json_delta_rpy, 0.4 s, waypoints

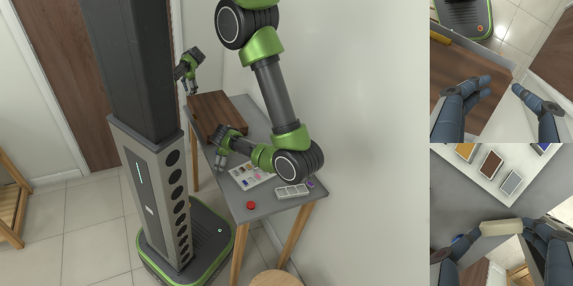R 156 -118 830, -3 5 -100, -91 -40 0, 66, tips 0 -42 145, 12 42 147, -12 41 147. L 400 311 913, 0 0 -100, 16 99 0, 34, tips 0 26 145, 12 -25 146, -12 -25 147. Base. Camera -489 -590 1700, 57 46 -68, 64 -77 2

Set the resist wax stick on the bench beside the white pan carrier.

{"right": {"position": {"x": -0.4, "y": 0.0, "z": -8.1}, "rotation": {"roll": -0.4, "pitch": -0.3, "yaw": 0.0}, "grip": 0.41, "thumb": {"thumb_x": 0.0, "thumb_y": 12.0, "thumb_z": -1.0}, "index": {"index_x": 0.0, "index_y": -10.0, "index_z": -1.0}, "middle": {"middle_x": 0.0, "middle_y": -9.0, "middle_z": -1.0}}, "left": {"position": {"x": -0.2, "y": 0.1, "z": 0.0}, "rotation": {"roll": 0.0, "pitch": -0.1, "yaw": 0.0}, "thumb": {"thumb_x": 0.0, "thumb_y": -0.5, "thumb_z": -0.1}, "index": {"index_x": 0.0, "index_y": 0.3, "index_z": -0.1}, "middle": {"middle_x": 0.0, "middle_y": -0.1, "middle_z": 0.1}}, "base": {"forward": -0.2, "left": 0.1, "turn_left": 0.0}}
